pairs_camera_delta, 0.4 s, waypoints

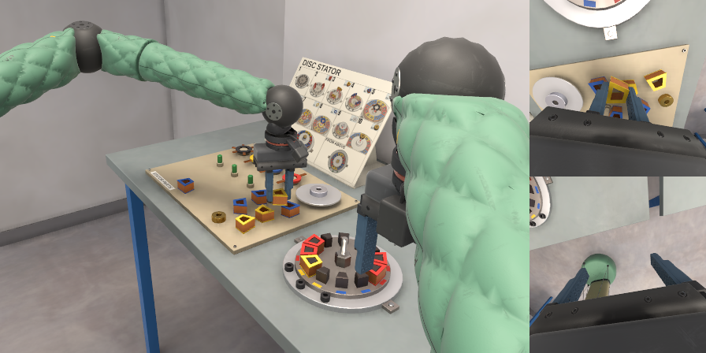R 146 117 482, -2 90 44, 57 37 -73, 110. L 32 41 1071, -2 90 44, -97 8 -21, 31. Camera 1437, 2 -90 -44

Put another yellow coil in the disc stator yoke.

R: position x=+0 y=+0 z=+0 | L: position x=+120 y=+43 z=-88 rotation rx=+0.1 ry=-3.7 rz=-1.8 grip=-31
